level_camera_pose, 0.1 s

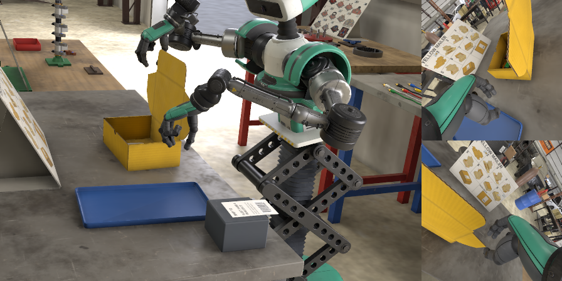R -150 440 1926, -5 99 12, -90 1 -43, 28, tips 15 26 124, 23 68 125, 6 69 125, -10 40 66, -21 40 59. L -35 568 1539, 0 100 0, 92 0 -38, 30, tips 15 -24 124, 24 -69 126, 7 -70 125, -10 -40 66, -22 -39 60. Base. Camera 688, 3 34 94, 100 -9 0
R462610732495599512410501457028t500500500i500500500m500500500r500500500l500500500 L491642635500600500592500462030t500500500i500500500m500500500r500500500l500500500 B500500500

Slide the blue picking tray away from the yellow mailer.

R462610732495599513410501457028l499500499 L496643629500600500597500477030l500499499
